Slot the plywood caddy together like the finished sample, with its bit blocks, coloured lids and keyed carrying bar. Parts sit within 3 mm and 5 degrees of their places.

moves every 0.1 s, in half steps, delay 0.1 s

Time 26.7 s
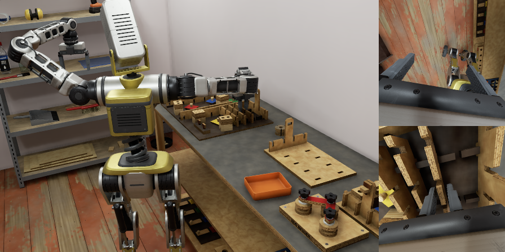C524 R558708746500600500591500541009e556645674 L353630712500600500600500500110e319588649

hold
R500496500
R500480500
R500458500
R500428500
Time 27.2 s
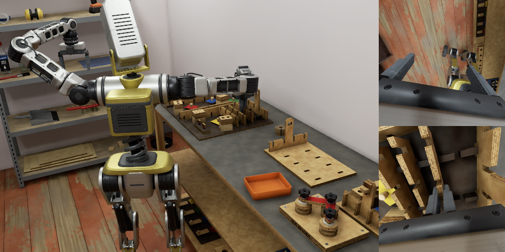C524 R558706746500600500591500540008e556644674 L353630712500600500600500500110e319588649

R500402498
R502388492500504500500
R509392476500510500500
R525420445498524500500
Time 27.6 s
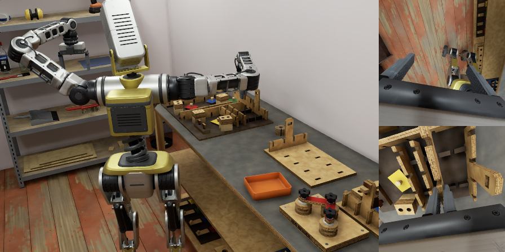C524 R558685745500600501592500539008e556640673 L353630712500600500600500500110e319588649

R539452414498536500500
R546476396500544500500
R548486392500546500500
R548492392500546500500
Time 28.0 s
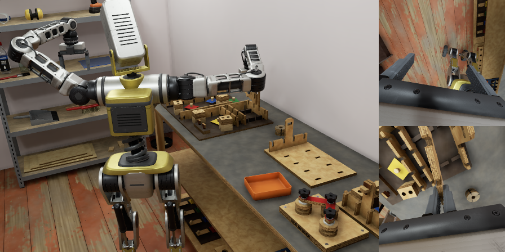C524 R566675726500600501599499512008e561636658 L353630712500600500600500500110e319588649

R548492392500546502500
R548490392500546502500
R548490392498546500500e489492409
R548490392498546500500
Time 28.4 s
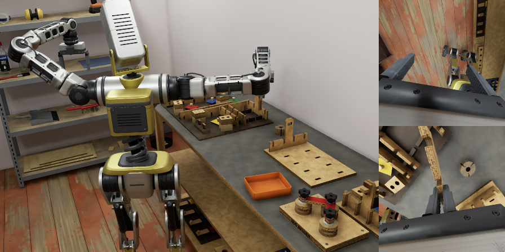C524 R577673703500600501598500478008e562632636 L353630712500600500600500500110e319588649

R548490392500546500500
R548490392500546500500
R548490392498546500500
R550490393498546500500
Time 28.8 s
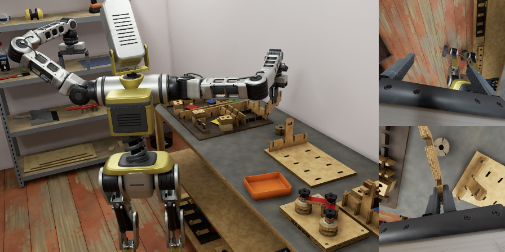C524 R587671680500600501584500446008e557630618 L353630712500600500600500500110e319588649

R548490392500544500500
R548490390500546500500
R548492392500546500500
R546504398498544500500
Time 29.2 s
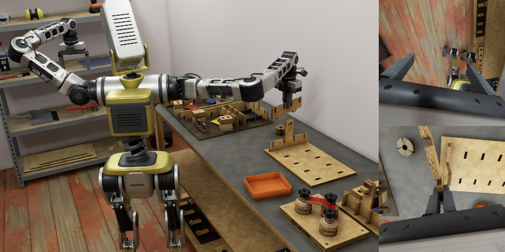C524 R598669656500600501561501421008e550627605 L353630712500600500600500500110e319588649

R541522408498538500500
R529552438500526500500
R516578467500514498500e493528486
R507592488e495534490
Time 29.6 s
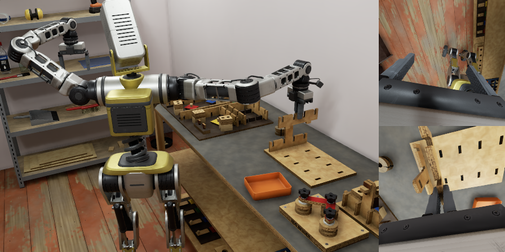C524 R605677640500600501540501408008e546627599 L353630711500600500600500500110e319588649

R502592498e502534498
R500588500500500500500
R500584502
R498568502
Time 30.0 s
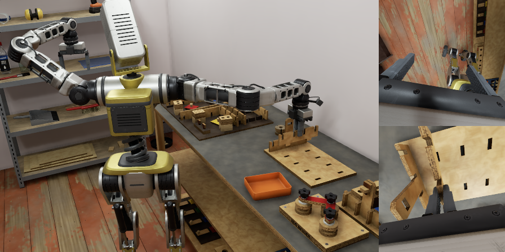C524 R606696639500600500539500408008e546634598 L353630712500600500600500500110e319588649

R500546502
R500522500
hold
hold
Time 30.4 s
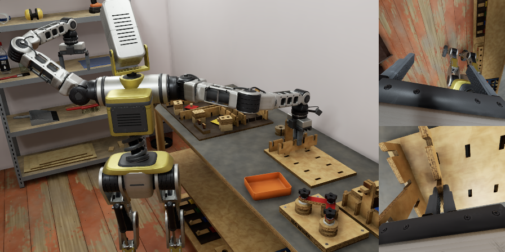C524 R606705639500600500539500408008e547637599 L353630712500600500600500500110e319588649

hold
R500506500
R502512500
R502518500500500502500
R500522500
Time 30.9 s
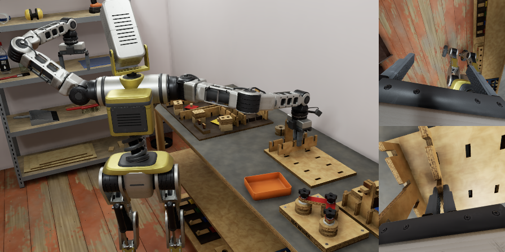C524 R606706639500600500539500408008e547638599 L353630712500600500600500500110e319588649

R500524500e500514502
R500522500
hold
R500510500
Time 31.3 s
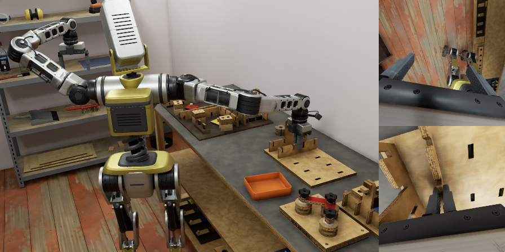C524 R606710639500600500539500408008e547640600 L353630711500600500600500500110e319588649

hold
hold
R500506500
R500502500500500500513
R500500500
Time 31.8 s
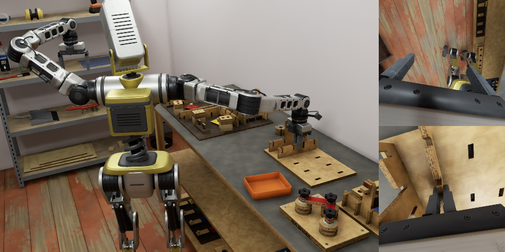C524 R606710639500600500539500408008e547640600 L353630712500600500600500500110e319588649

hold
hold
R500496500
R500480500
R500460500
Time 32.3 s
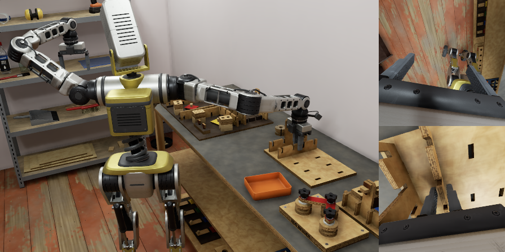C524 R606710639500600500539500408021e547639600 L353630712500600500600500500110e319588649

R500430500e498478494
R500406500500500502504e496472494 Le500502502
R498390502e498470498
R496388506500496500500
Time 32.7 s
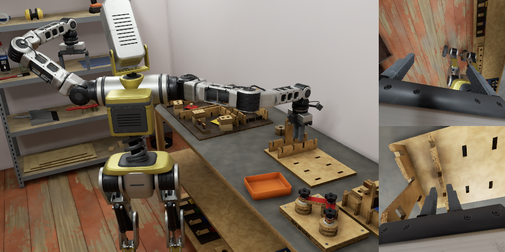C524 R606696639500600500539500408025e547635599 L353630712500600500600500500110e319588649

R482402529498486500500
R469424556498476500500
R455458582500464500500
R447490595500458500500e517506523
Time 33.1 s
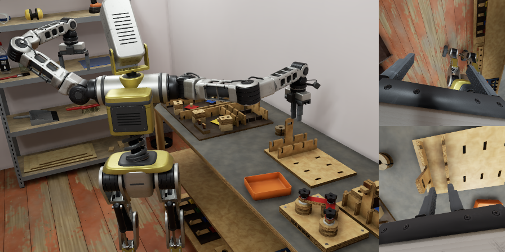C524 R603677643500600500545500411025e547628600 L353630711500600500600500500110e319588649

R442506601500454502500
R442508603500454502500
R442506603500456500500
R442506603502456500500e529508554
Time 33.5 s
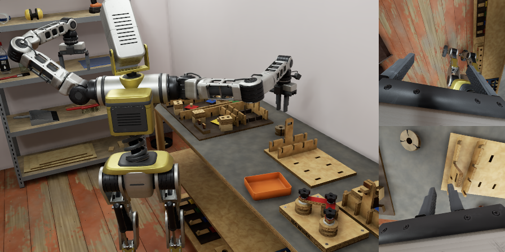C524 R590675666500600499573499432025e551628606 L353630712500600500600500500110e319588649

R442508603502454500500e531510564
R442508603500454500500e530510572
R442506601500456500500e528512578
R442506601502456502500
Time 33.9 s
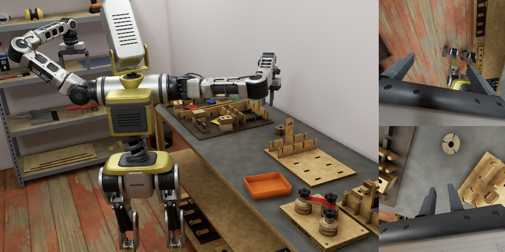C524 R578676688501600499592499460025e558630620 L353630712500600500600500500110e319588649

R442506601502456502500
R442508601500456500500
R442508601500454500500
R442506601502454500500
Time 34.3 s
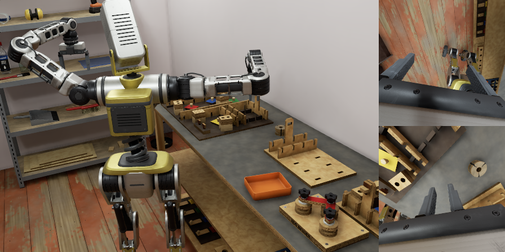C524 R565677710500600500600500492025e562633639 L353630712500600500600500500110e319588649

R444506601502456500500
R444510601500456500500
R449526591500460500500
R458544574502468500500e480512569
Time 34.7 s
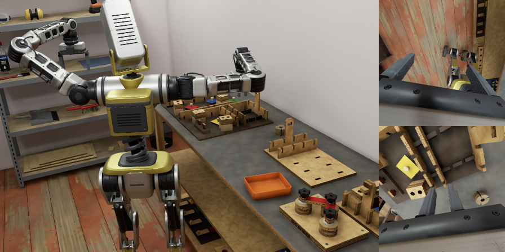C524 R555679729500600500598500522025e560637661 L353630712500600500600500500110e319588649

R478566541502482500500
R493576514
R500568500
R500546500
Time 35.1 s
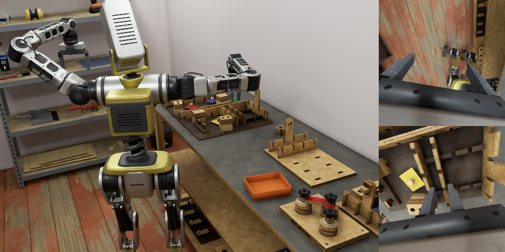C524 R547692742500600500591500541025e557640671 L353630712500600500600500500110e319588649

R500524500
hold
R502500498
hold
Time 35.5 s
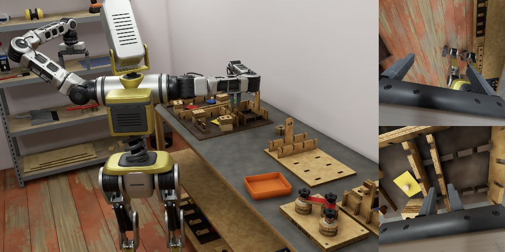C524 R547698742500600500592500540025e557642670 L353630712500600500600500500110e319588649

hold
hold
R500510498500498500500
R502520498
R502534498
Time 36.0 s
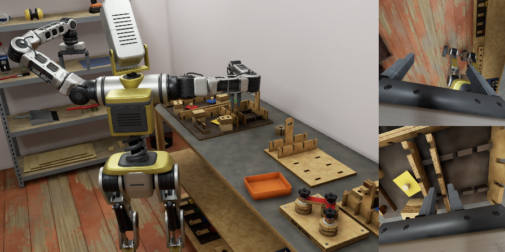C524 R547699742500600500591500541025e557642670 L353630712500600500600500500110e319588649

R500540498
R500536500
R500526500
R500514500
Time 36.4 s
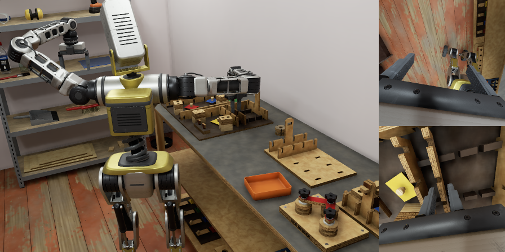C524 R548706741500600500591500541025e557644670 L353630712500600500600500500110e319588649

R500508500500500498475
hold
hold
hold
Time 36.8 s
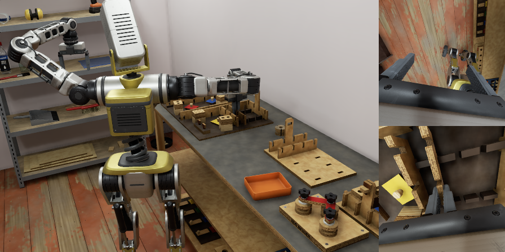C524 R548708741501600500591499541008e557644670 L353630712500600500600500500110e319588649

R500498500
R500480500
R500456500
R500424500
R502398496500502500500
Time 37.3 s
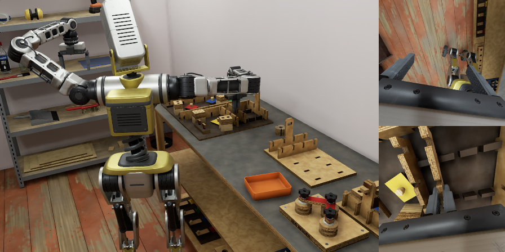C524 R548704741501600500591499541008e557643670 L353630712500600500600500500110e319588649

R511390479498508502500
R522396457498516502500
R538420432500526500500
R549446411500534500500
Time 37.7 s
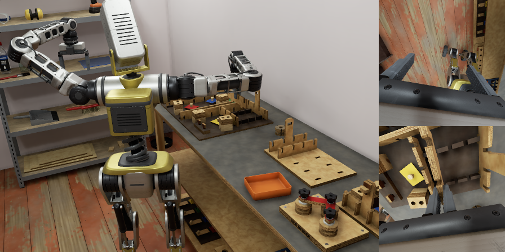C524 R550682737500600500594500535008e559638666 L353630712500600500600500500110e319588649

R554468399500538500500
R556480395500540500500
R558486395498542500500
R558486395498542500500e493488401
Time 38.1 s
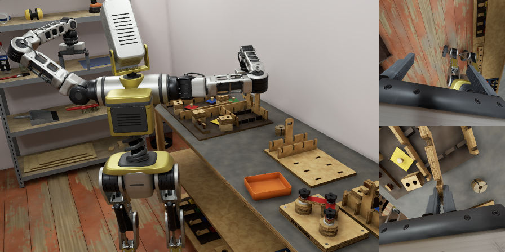C524 R561674716500600500600500509008e562634645 L353630712500600500600500500110e319588649

R558486393500540500500e485494403
R558486393500540502500e479494407
R558486393500540502500e475486416
R558486395498542500500e468472420
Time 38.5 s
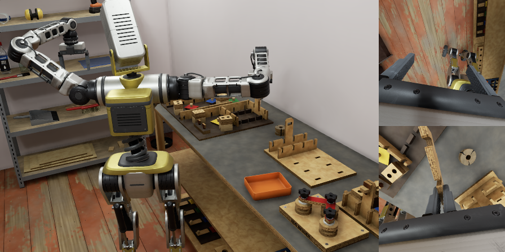C524 R574671693500600500598500478008e559631624 L353630712500600500600500500110e319588649

R558486395498542498500e464466426
R558484395500540498500e462464434
R558484393500540500500
R558484393500540500500
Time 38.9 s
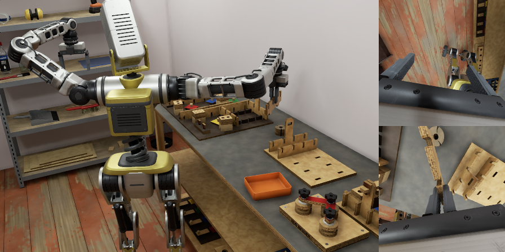C524 R586668671500600500586500450008e552625608 L353630712500600500600500500110e319588649

R558486395498542500500
R558486395498542500500e479498473
R558488395500540500500
R556496397500538500500
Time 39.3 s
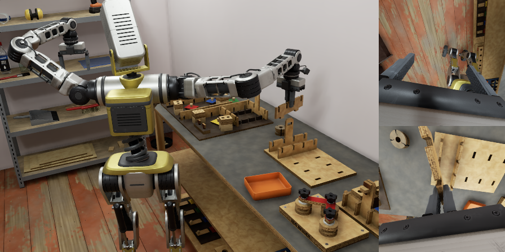C524 R599664648500600500567500426008e546622600 L353630712500600500600500500110e319588649

R551520405498536498500
R542548420498532498500
R531574446500522500500
R520590469500512500500e500542494
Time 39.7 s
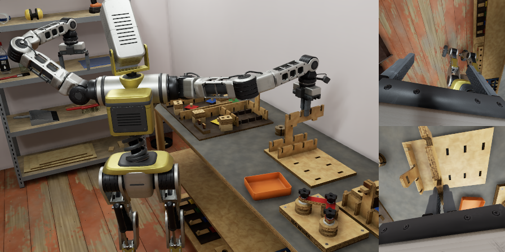C524 R610669628500600500545500411008e545623598 L353630712500600500600500500110e319588649

R509596486
R504594494500502498500
R500592498
R500588500
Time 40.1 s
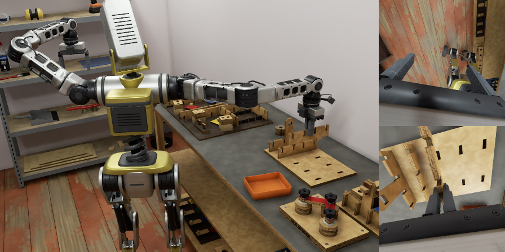C524 R612689623500600500539500408008e545632597 L353630712500600500600500500110e319588649

R500570502e504532504
R500548502e504524504
R500524500e502512502
Re500504500
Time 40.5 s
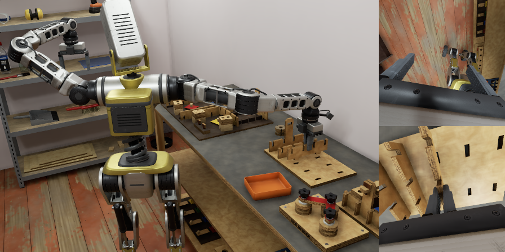C524 R612704623500600501539500408008e545638597 L353630712500600500600500500110e319588649

hold
hold
hold
hold
R500506500498500502500
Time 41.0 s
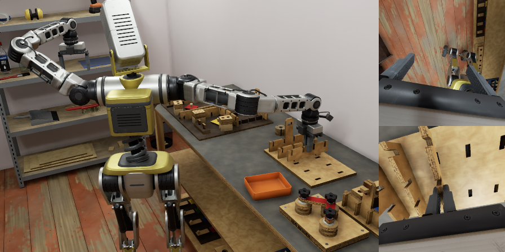C524 R612705623500600501539500408008e545639597 L353630712500600500600500500110e319588649

R502514498
R502520500
R502522500
R500522500
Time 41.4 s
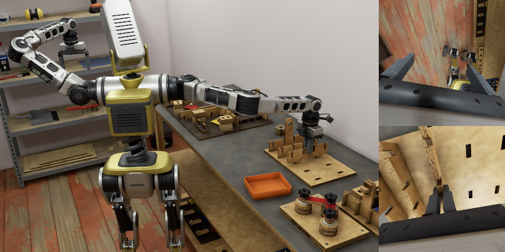C524 R613708623499600500539500408008e546639598 L353630712500600500600500500110e319588649

R500520500
R500516500
hold
hold
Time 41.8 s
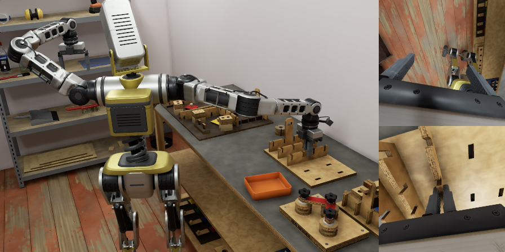C524 R613710623500600500539500408008e547641599 L353630712500600500600500500110e319588649

R500506500
R500502500500500502513
R500500500
hold
hold
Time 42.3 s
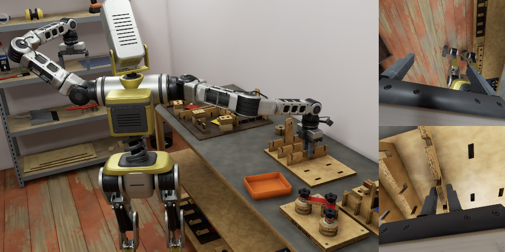C524 R613710623499600500539500408021e547641599 L353630712500600500600500500110e319589649

R500496500
R500480500
R498456502
R496426504e493470490
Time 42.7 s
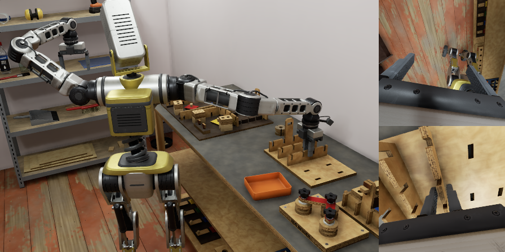C524 R613709623499600500539500408021e547640599 L353630712500600500600500500110e319588649

R493402510500496500504e492466492
R485392521500490500500
R474394539500484500500
R461410560500476500500
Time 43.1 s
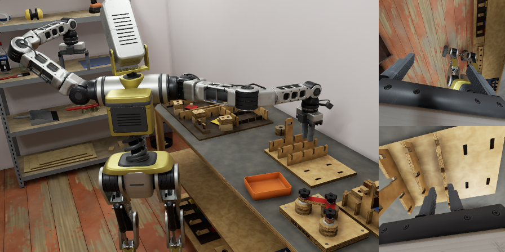C524 R611690625500600500542500409025e545632597 L353630712500600500600500500110e319588649

R450432577500470500500e500478502
R441462593500464500500e502490504
R435486599500460500500e509500511
R432500600500460502500
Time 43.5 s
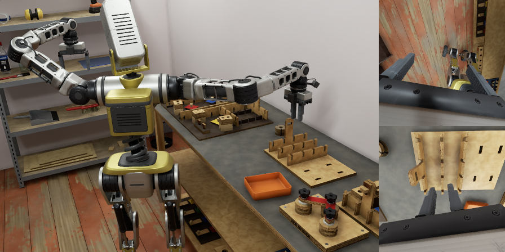C524 R601675641500600499561499420025e544626597 L353630712500600500600500500110e319588649

R434504603500460502500
R434508603502460502500
R432506602502460500500e528508540
R432506602500460500500e533514550
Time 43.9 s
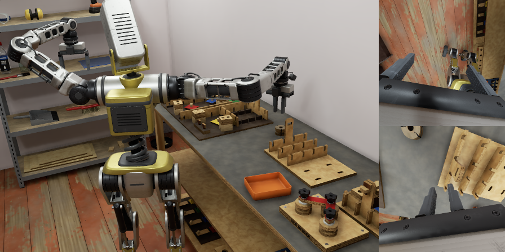C524 R586675663500600499581499442025e548626602 L353630712500600500600500500110e319588649

R434506603500460500500
R434506603502460502500
R434506601502460502500
R434506601500460500500
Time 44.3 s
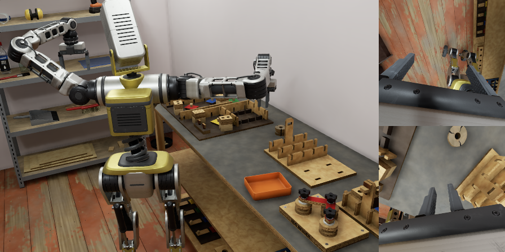C524 R572676685500600499595499469025e556628615 L353630712500600500600500500110e319588649

R434506601500460500500
R434506603500460500500
R434506601502460500500
R435510599502460500500
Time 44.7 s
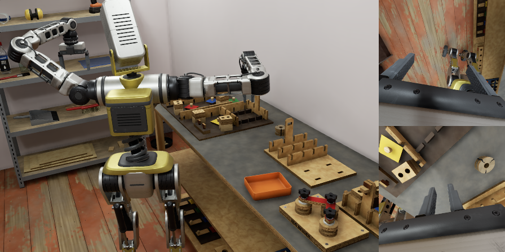C524 R558677706500600499600500498025e562631635 L353630712500600500600500500110e319588649

R437514599502460500500
R439528593500464500500
R445544583500468500500
R458562564500474500500e484518565
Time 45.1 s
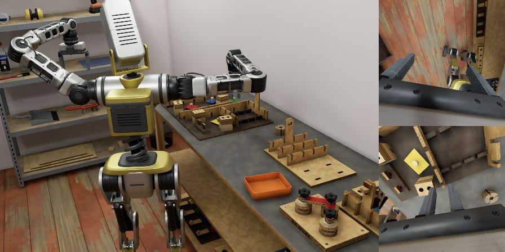C524 R544681727501600500596500527025e561637658 L353630712500600500600500500110e319588649

R472574543502482500500
R487566521502492500500
R496550506
R502524502
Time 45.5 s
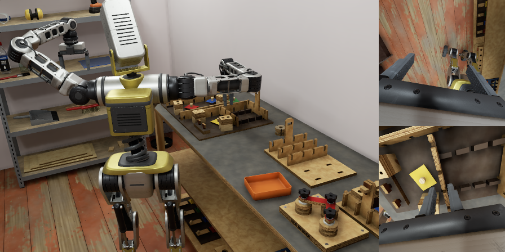C524 R537695737500600500592500540025e558641668 L353630712500600500600500500110e319588649

R500508500
hold
hold
R502508498500498502500
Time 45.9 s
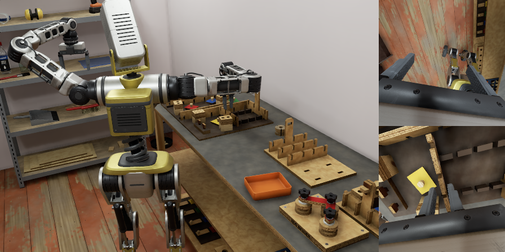C524 R537698737500600500592500540025e558642668 L353630712500600500600500500110e319588649

R502518496
R500532496
R500540498
R500536500
